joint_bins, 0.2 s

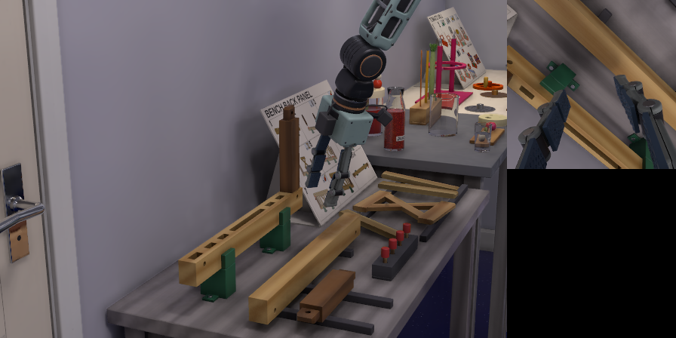R joints -5 23 7 128 -44 16 -8, 486 46 922, 32 -9 -94, -81 49 -32, 58. Torso joints 382. Base. Camera -190 1494 1419, 48 -83 -28, -87 -50 -2

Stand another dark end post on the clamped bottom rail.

106 137 132 119 125 155 132 107 128 128 128 128
